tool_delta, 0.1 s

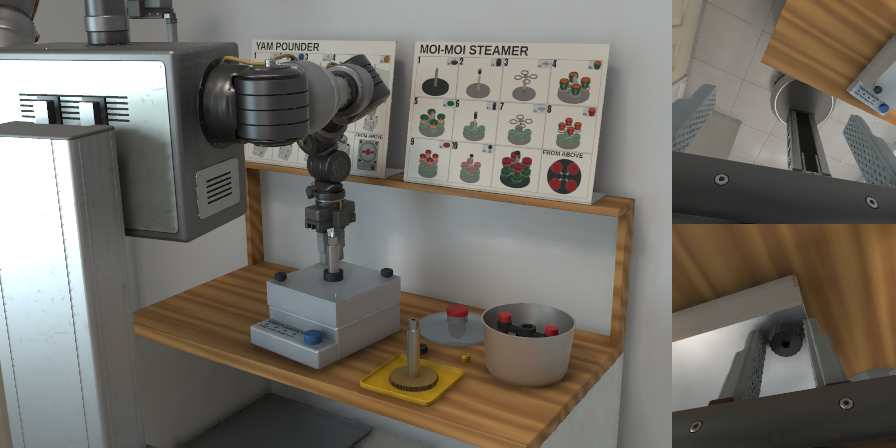R -25 562 1732, 0 100 0, 74 0 68, 34. L -414 113 1836, 0 100 0, 92 0 -39, 110. Camera 703, -1 27 96, 100 3 0

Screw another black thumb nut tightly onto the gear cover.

R500501500500500448500 L500500500500500500500
